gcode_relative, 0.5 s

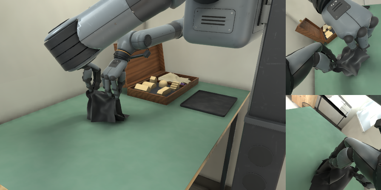R 403 51 901, -1 -1 -100, 3 100 -1, 0, tips 17 37 123, 23 47 124, 6 47 124, -14 43 57. L 519 54 903, -1 -1 -100, 2 100 -1, 0, tips 17 -42 122, 24 -57 124, 6 -54 123, -14 -43 57. Base. Camera -128 745 1224, 48 -81 -34, -85 -52 4

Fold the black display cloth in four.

T1 G91 G1 X1.2 Y48.3 Z-20.7
T2 G91 G1 X0.7 Y49.1 Z-20.2
